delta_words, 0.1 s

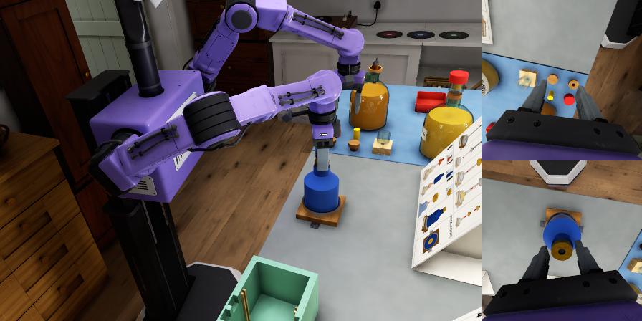R 157 587 850, 1 100 0, 9 0 100, 51. L 285 576 1118, 0 100 0, -92 0 38, 57. Base. Camera 768, -6 55 83, 99 11 0

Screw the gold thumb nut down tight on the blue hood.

R right 0 ccw 1 L right 0 tipaway 0 B500500500
